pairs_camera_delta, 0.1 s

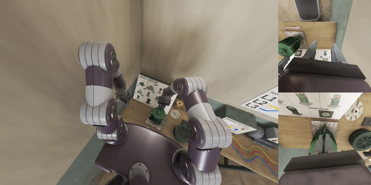R 203 124 835, 0 56 83, 97 20 -13, 10. L -113 82 731, 0 57 82, -78 -51 35, 50. Base. Camera 948, 0 -56 -83

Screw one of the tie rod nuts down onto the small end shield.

R: position x=+0 y=+0 z=+0 rotation rx=-0.1 ry=+4.3 rz=+6.2 grip=-1 | L: position x=+0 y=+0 z=+0 | base forward=+0 left=+0 turn_left=+0.0
